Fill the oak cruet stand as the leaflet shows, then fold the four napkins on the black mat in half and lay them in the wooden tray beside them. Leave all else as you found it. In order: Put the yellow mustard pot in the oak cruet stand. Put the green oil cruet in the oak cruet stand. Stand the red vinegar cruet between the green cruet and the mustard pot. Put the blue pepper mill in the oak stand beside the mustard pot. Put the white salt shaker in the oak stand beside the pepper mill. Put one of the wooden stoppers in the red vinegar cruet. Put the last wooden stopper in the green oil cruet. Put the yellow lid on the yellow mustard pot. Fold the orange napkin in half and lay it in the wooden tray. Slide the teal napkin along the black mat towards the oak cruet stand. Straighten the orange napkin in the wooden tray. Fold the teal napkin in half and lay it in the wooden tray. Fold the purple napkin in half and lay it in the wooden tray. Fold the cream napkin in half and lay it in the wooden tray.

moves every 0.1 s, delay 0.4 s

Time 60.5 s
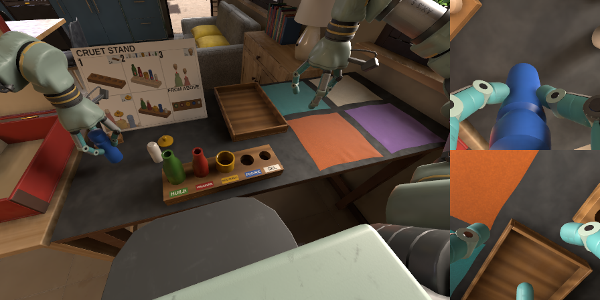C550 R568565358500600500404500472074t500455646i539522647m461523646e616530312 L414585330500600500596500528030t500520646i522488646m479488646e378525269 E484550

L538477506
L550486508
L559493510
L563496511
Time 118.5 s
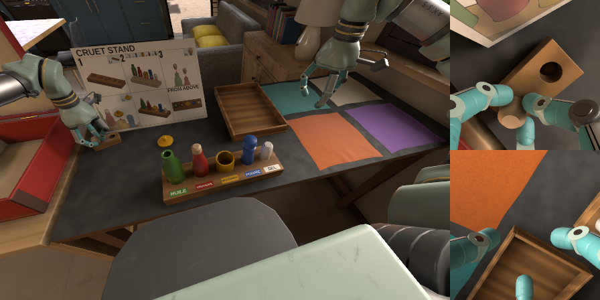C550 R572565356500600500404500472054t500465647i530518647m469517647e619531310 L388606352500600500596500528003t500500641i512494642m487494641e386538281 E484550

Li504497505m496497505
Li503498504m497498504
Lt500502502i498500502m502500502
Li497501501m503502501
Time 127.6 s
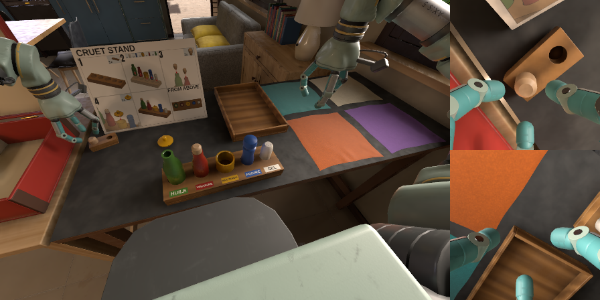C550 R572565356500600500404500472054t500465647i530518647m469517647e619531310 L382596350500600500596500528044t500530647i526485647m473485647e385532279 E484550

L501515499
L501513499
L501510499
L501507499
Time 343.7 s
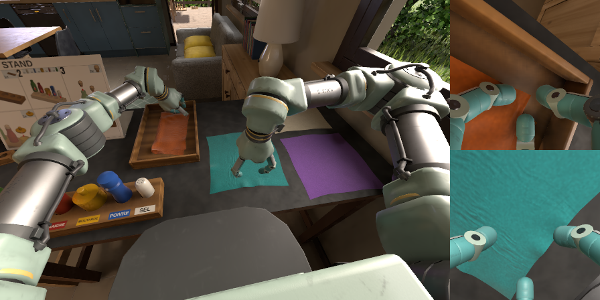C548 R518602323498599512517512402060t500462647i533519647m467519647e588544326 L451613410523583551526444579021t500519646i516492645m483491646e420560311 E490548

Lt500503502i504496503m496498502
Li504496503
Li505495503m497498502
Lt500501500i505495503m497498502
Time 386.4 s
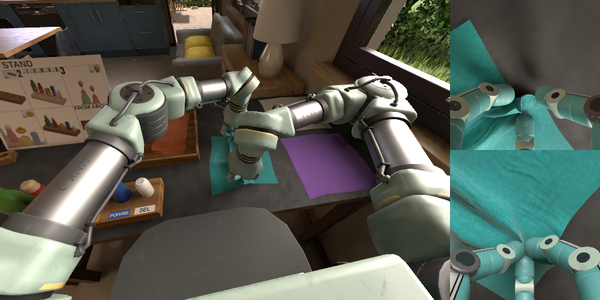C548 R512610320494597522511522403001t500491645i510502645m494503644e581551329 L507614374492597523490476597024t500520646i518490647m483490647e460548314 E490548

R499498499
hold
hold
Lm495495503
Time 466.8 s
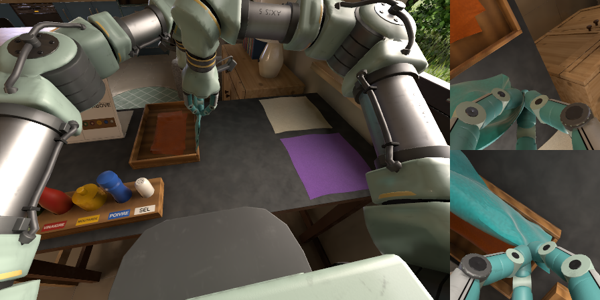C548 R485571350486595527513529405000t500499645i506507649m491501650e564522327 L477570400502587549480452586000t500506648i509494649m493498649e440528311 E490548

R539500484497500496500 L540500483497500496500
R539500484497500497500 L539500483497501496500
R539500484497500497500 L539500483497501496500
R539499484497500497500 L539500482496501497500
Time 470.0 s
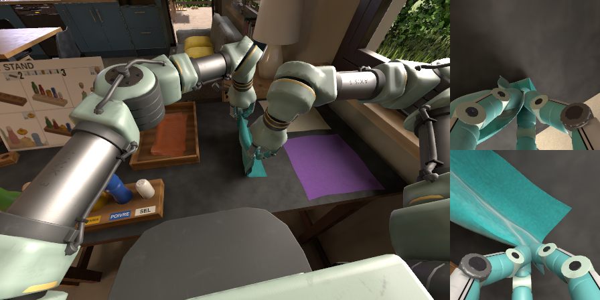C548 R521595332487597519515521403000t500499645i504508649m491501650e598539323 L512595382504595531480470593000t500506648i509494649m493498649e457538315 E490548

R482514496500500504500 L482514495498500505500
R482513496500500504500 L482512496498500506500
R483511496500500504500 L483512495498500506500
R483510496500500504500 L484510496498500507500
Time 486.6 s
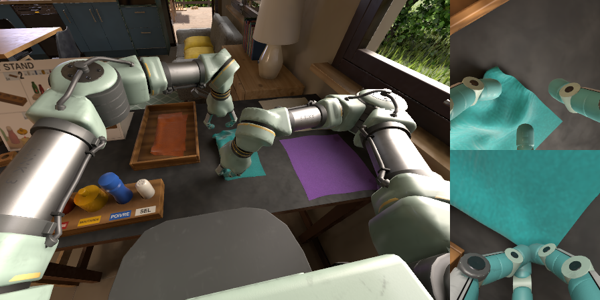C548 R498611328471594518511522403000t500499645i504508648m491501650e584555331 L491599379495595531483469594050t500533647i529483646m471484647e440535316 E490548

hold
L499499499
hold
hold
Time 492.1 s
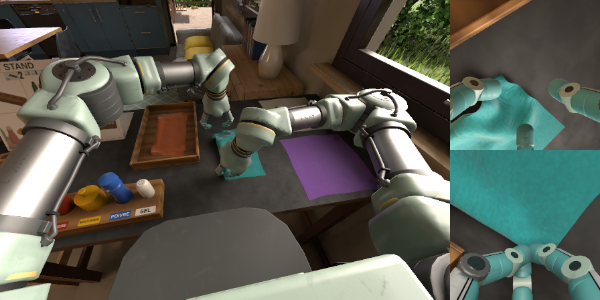C548 R498610329471594518511522403000t500499645i504508648m491501650e584555331 L489599379495595530484469594050t500533647i529483646m471484647e439535316 E490548

R499494499
R499496499t500499501i497493497m510498495
Rt500498501i499495498m506501497
Rt500497501i499495498m505501497
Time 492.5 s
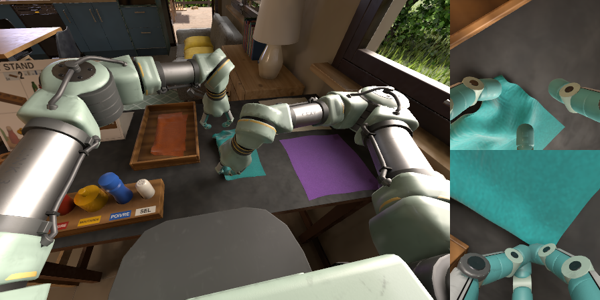C548 R498608328471594518511522403000t500499645i504508648m491501650e584553331 L489599379495595530484469594050t500533647i529483646m471484647e439535316 E490548

Rt500498500
Rt500499500i496495497m508499496
Rt500501499i494494496m509499495
Rm510498495
R499498499500500499500t500499500i496495497m507500496 L500499499t500507500i506497500m494496500
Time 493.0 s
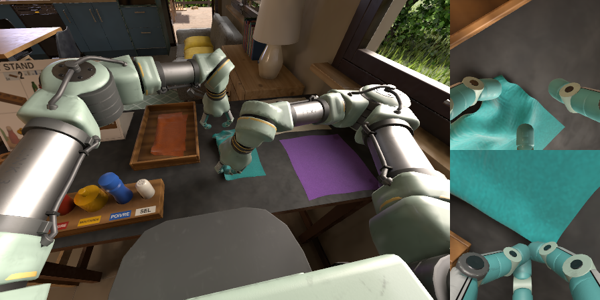C548 R498607328471594518511522403000t500497645i506507648m490503649e584553331 L489599379495595530484469594050t500533647i529483646m471484647e439535316 E490548

R499498499501499498500t500490501i504500498m499504498 L502499500
R498498500502499496500t500482502i513505499m491509499 L505500501501499500500m495497500
R498498500503499495500t500480501i515507499m488510499 L508501503502498500500
R497498501503499494500 L510501504503497501500i501499500
R496498501503498493500t500494500i506503500 L511501505503496501500
R496498501503498492500m498501500 L513501505503496501500
R496498501503498492500t500500501 L513502505502496501500
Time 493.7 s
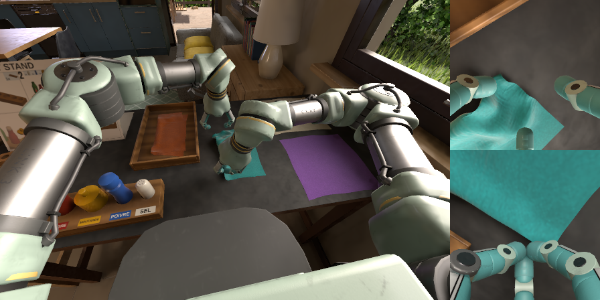C548 R498607329473595519512523403013t500485646i511508647m487508647e581551332 L491599379494595531483469593063t500540647i534481646m466480647e441536316 E490548

R496498501504498493500 L513502505502497501500
R496498501504498493500t500501500 L512502505503497501500
R496499501504498492500t500501500i500499500m501499499 L512503505503497501500
R496499501504497492500t500501500 L512504505503496501500
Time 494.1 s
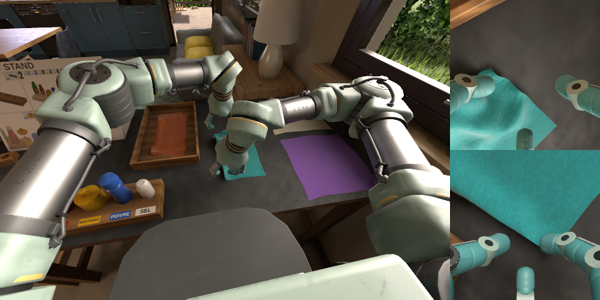C548 R497607329480596521516525404033t500475646i520513647m479513647e576548333 L494600382492594533480466592064t500540647i534480646m465480647e447537316 E490548

R497502500504497491500 L511505505503496500500
R498504499504497490500 L510506505
R499506499504496489500 L509507505502497500500
R499507499504496489500 L510508504502497500500
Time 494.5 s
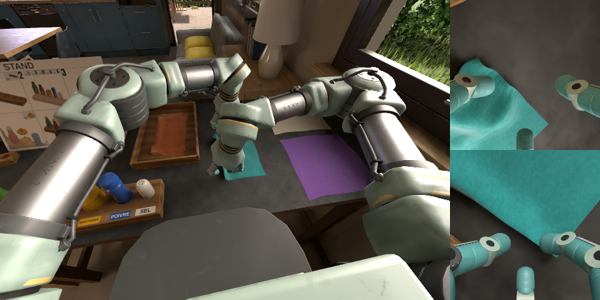C548 R497607330488596525520527406032t500476647i520512647m479512647e570544335 L499602384490593535477463590064t500540647i534480646m465480647e453539316 E490548

R499507499503496489500 L509509504503497500500
R500507498503497491500 L510509504503497500500
R500506499502498493500 L508508504503497500500
R500505499 L508507504502497500500
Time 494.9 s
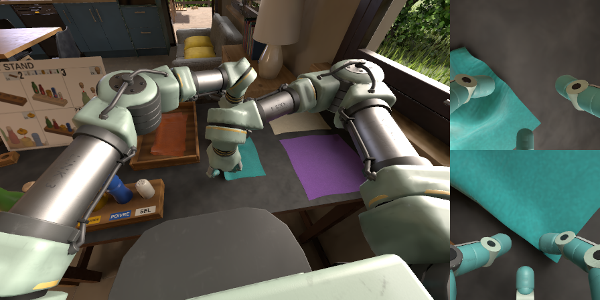C548 R496609331497596529527529408031t500477647i520512647m480512646e562541336 L502604386488592537474461588064t500540647i534480646m465480647e459541316 E490548

R500504499501499498500 L506507502
R500504499 L504506501
R501503499 L502505500
R503501499 L500504499
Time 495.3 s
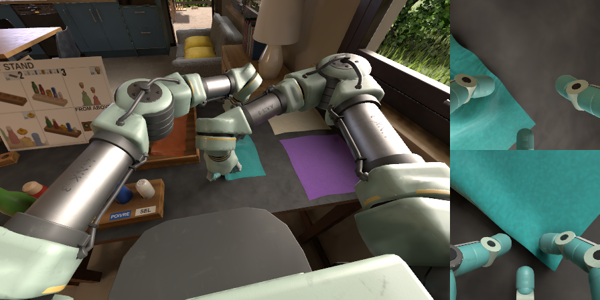C548 R497611331505595532533528410031t500477647i520512647m480512646e557539336 L505607388487591539471459586064t500540647i534480646m465480647e464545315 E490548

R505500500 L499504498
R506499500 L499503498
R507499501 L499503498
R507499501 L499503499
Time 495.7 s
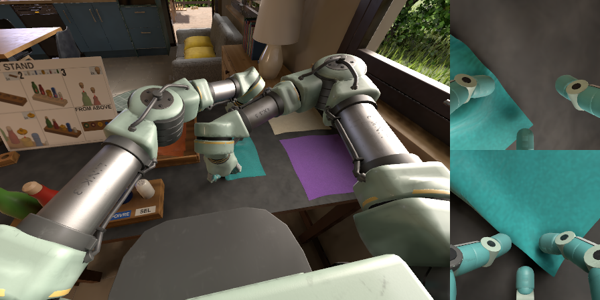C548 R497613331506594532534529410031t500477647i520512647m480512646e556540336 L507610389486591539469458586064t500540647i534480646m465480647e467547314 E490548

R506499501m500500501 L499503498
R505499500 L499502498
L499501498
R502499499m501501500
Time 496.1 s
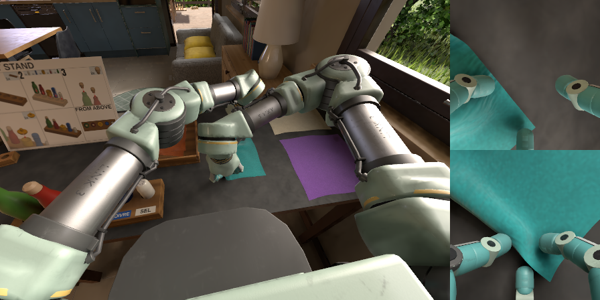C548 R499613331506594532534529410030t500477647i520512647m480511646e559540336 L507611389486591539469458586064t500540647i534480646m465480647e467548314 E490548

Lm500499500
Rm501502500
hold
Li500499501
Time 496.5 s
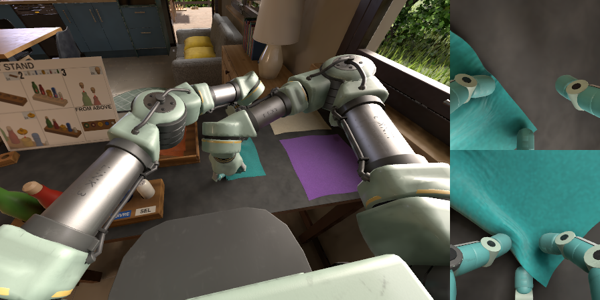C548 R501613332506594532534529410030t500477647i520512647m480510647e561540336 L507612389486591539469458585064t500540647i534480646m465481646e467548315 E490548

Rt500504500i496497500m504499500 Lt500495500i497501501m503501501
R500499499500501501500t500511500i491494500m504498500 Li496502500m504502500
R500499499500501503500t500508500i495497500m504497500 L498501498t500494500i496502500
R499499498499502504500t500505500i494497500m504497500 L497501497t500494500i495502500m505502500
R499499498499502505500t500503500i496498499m504497500 Li495502500m505502500
R499499497499502505500t500501500i498499499 L497501497
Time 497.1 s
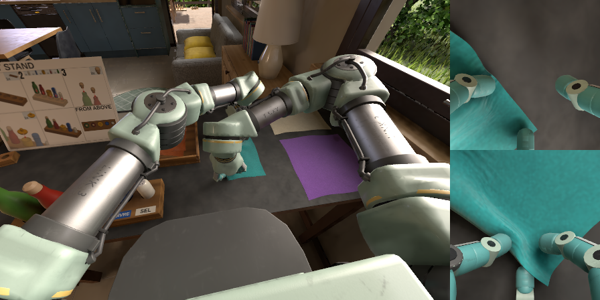C548 R501613332506594532534529410027t500479647i519511647m482511647e561540336 L507612389486591539469458586062t500538647i534481647m466481647e467548315 E490548

R499500497500502506500t500505498i494496497m506497497 L497501497t500498500i498500500m502500500
R499500497500502506500t500509496i489494494m510494494 L497501497t500494498i493503498m506503498
R499499498499502506500t500510495i488493493m511493493 L497501497t500501500i497501500m502500500
R499499498499502506500i491495495m508495495 L497500497t500502500i496500500
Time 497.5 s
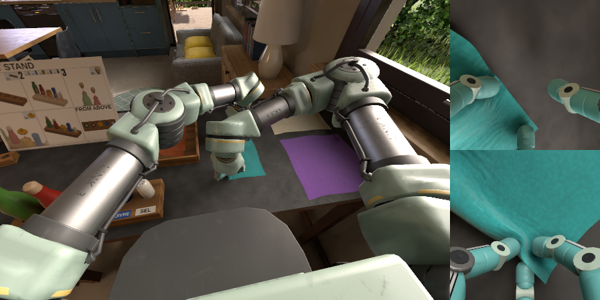C548 R501613331503595531531529409013t500487647i512507647m486508647e564542336 L506612389486591539469458586051t500531647i531483646m470484647e466548315 E490548

R499499497499502505500t500506497i493496496m506497496 L497500497i499499501
R499500497499502505500t500505498m506497498 L497500497i499499501m500498501
R499499497499502504500t500504498i494497497m505498498 L497500497
L497500497i500498501m501497501
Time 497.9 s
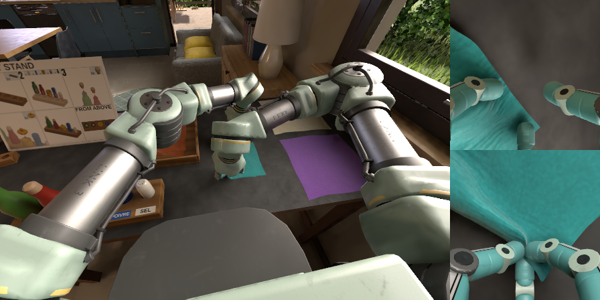C548 R501613331497595531527530409002t500491645i507504644m491504644e567544335 L506613388486591539470458586043t500529646i527486646m474486646e465548315 E490548

R499499499500501502500t500504498i495497498m504499498
R499499499t500503499i497498499m502499499 Li502497501
Rt500502499i498499499m501500499 Lm502496500
Rt500501500i499499500m501500500 Li503497501
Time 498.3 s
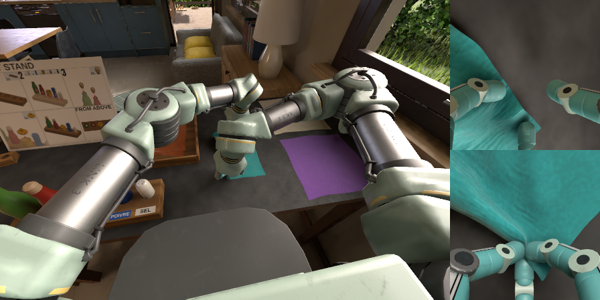C548 R501613330493595530523531408002t500491645i507504645m491504644e570546335 L506613388486591540469458585044t500531647i525486646m472486646e464548315 E490548

Rm500501500
Rt500500501i501500500m499501501 L498501497t500492500i497502501m506501500
Ri501500500 Lt500490500i497502500m509504500
Rm499501501 L497501496t500495500i496502500m505501500
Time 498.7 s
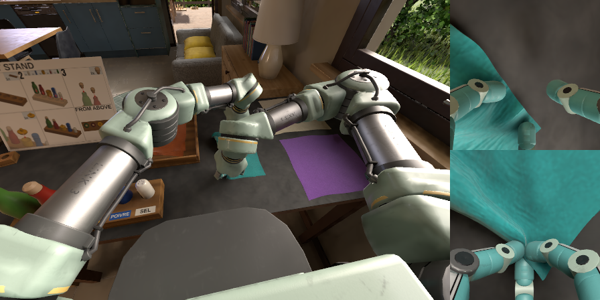C548 R500613330491595530522531407003t500490646i507504645m490505645e570546335 L505613388486591540469458585045t500531647i525485646m473486647e463548315 E490548

Ri500500501 L497501497t500496500i495502500m505502500
L497501497i496502500m504501500
L497501497t500498499i498501499m503501499
L497501497t500494498i493503497m508503497
L497501497t500490496i489506495m513506494
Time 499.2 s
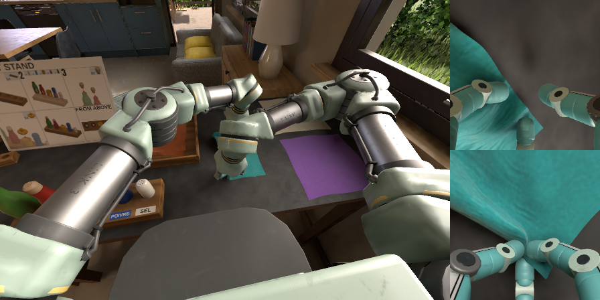C548 R500613330491595530522531407005t500490646i508505645m489506646e570546335 L505613387486591539469458586033t500523647i522488646m478489647e463547316 E490548

L497500497t500489496i487506495m514507494
Li491505496
L498498497t500508503i507496504m492495504
Lm489493506
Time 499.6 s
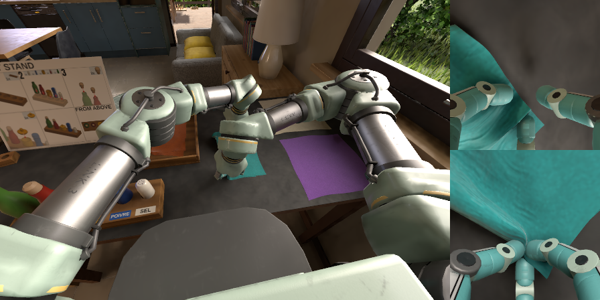C548 R500613330491595530522531407005t500491646i508504646m489506646e571546335 L504614387486591539469458586019t500517645i516491644m485492644e462547316 E490548

Lt500509504i510494506m488493506
Li504497502m495497502
Li504497502m496498502
Lm497498501
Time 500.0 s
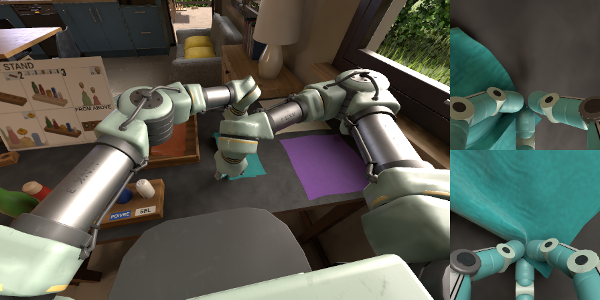C548 R501613330491595530522531407005t500491646i508504646m489506646e571546335 L504614386486591539469458586017t500518645i514492645m486492645e461547316 E490548

Lt500495500i498500501m501501501
L499500497t500494500i497501501m503501501
L500499497m503502501
L499499497t500495500i495502500m505502500
L500499497t500498499i497501499m503501499
L500499496t500494497i492504496m507503496
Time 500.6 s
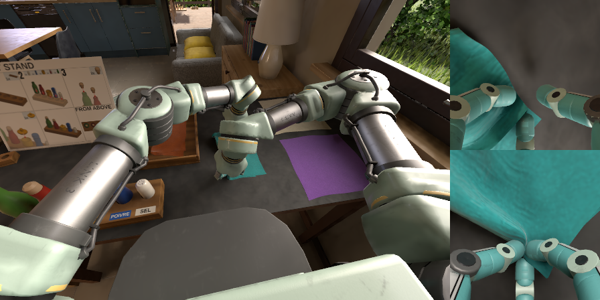C548 R500613330491595530522531407005t500491646i508504646m489506646e571546335 L504613386486591539469458585021t500519647i516491646m484491646e461547316 E490548

L500498496t500491496i488506494m512506494
L499498496t500489495i487507493m513507493
L499497496
Lt500494497
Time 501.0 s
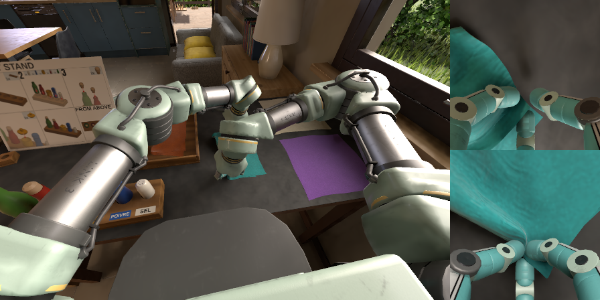C548 R500613330491595530522531407005t500491646i508504646m489506646e571546335 L504613385486591539469458586012t500513646i512494646m487493646e461547316 E490548

L500498497i492503496m508504496
L500498497t500495498i493503497m507503497
Lt500496498i494502497m506503497
L499498498m506503497
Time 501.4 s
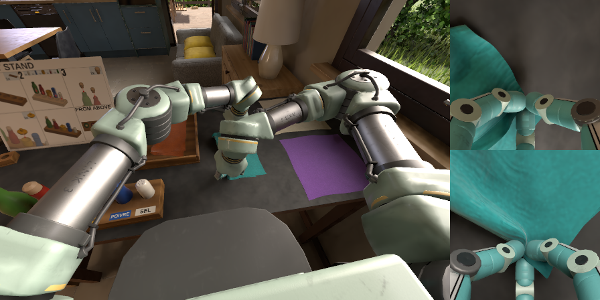C548 R500613330491595530522531407005t500491646i508504646m489506646e571546335 L504613384486591539469458586001t500508644i507497644m492496644e460546316 E490548

Lt500497499i496501498m504502498
Lt500499499i498500499m503501499
Lt500499500i499500500m502500500
Li496501500m503501500
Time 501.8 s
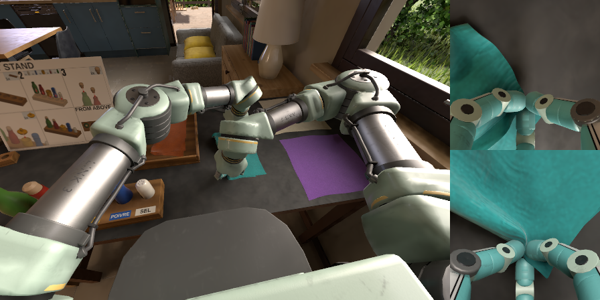C548 R500613330491595530522531407005t500491646i508504646m489506646e571546335 L505613384486591539469458586001t500508645i507497644m492496644e460546316 E490548

hold
Lm504502499
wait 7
Ri496498498m504498500
hold
Ri496498498m504498499
Rm505497498
hold
hold
hold
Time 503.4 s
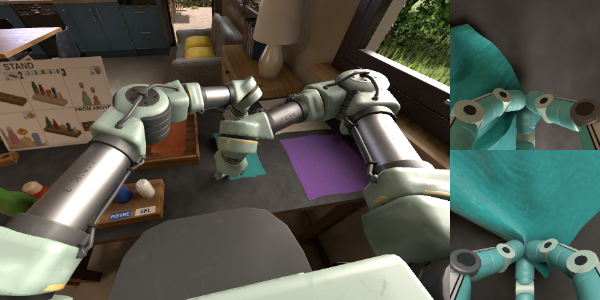C548 R500613330491595530522531407003t500490647i507504646m491505646e571546335 L505613384486591539469458586002t500509645i508497646m492496646e460546316 E490548

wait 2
L499497498
R500498499 L498494498
R500497499500500501500 L497491498500501500500
R500496499500501502500 L495488498500502499500
R499496499500501503500 L495487498499502499500
R499496498499501503500 L495486498499502499500
R499495499499501503500 L495486498499502499500
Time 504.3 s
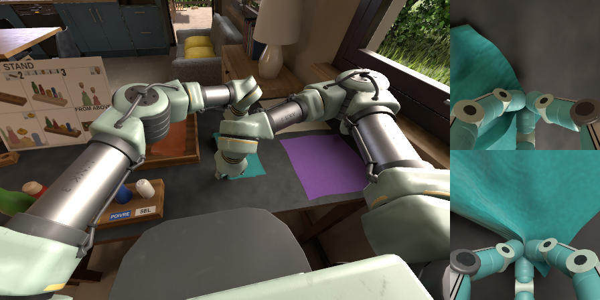C548 R501613330491595530522531407002t500490647i508503646m492504646e571546335 L504612384486591539470458586002t500509645i508497646m492496646e459545316 E490548

R500495499499501503500 L495486498499502499500e494498501
R500495499500501503500 L494485498499502499500
R500496498500501503500 L495486498499502499500
L495488498499502499500
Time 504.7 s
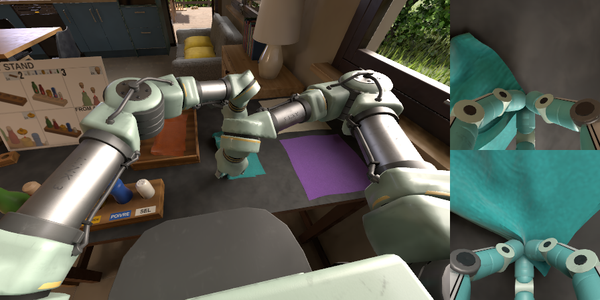C548 R500612330488595529520531407002t500490647i508503646m492504646e573547334 L503608384488591539471459587002t500509645i508497646m492496646e457543316 E490548

R500497499500501502500 L496490498
hold
L498496498500501500500
hold
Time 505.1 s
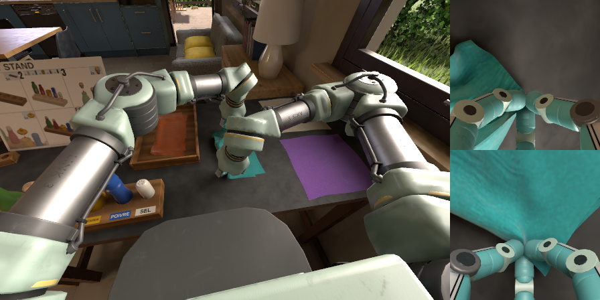C548 R501611330486595529518531407002t500490647i508503646m492504646e575547334 L502604384490592538473461588002t500509645i508497646m492496646e454541316 E490548

hold
hold
L498497498
L496495498500500499500
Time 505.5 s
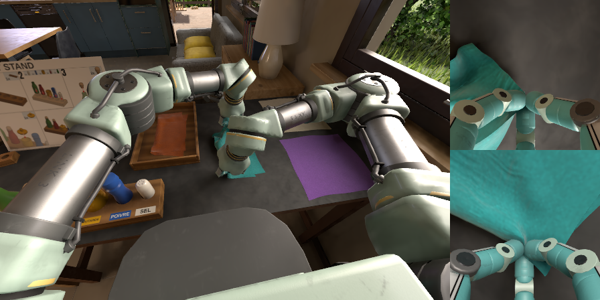C548 R501611330485595529517531407002t500490647i508503646m492504646e576548333 L501603384490592538474461588002t500509645i508497646m492496646e453540316 E490548

L492492496500501499500
L489489495500501498500
L487487495500502498500
L487486495500502498500
L487486495499502498500
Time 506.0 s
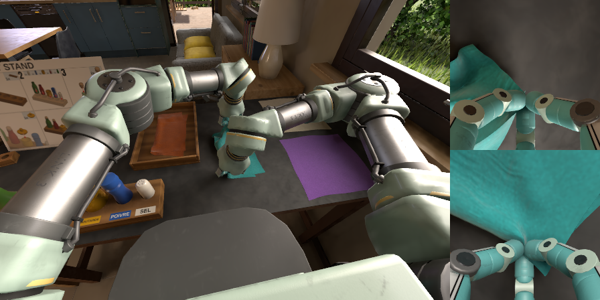C548 R501611330485595529517531407002t500490647i508503646m492504646e576548333 L500602383491592538474461588002t500509645i508497646m492496646e451539316 E490548

L487486494499502498500
L486487494499502498500
L486488494500502498500
L485490494499502497500
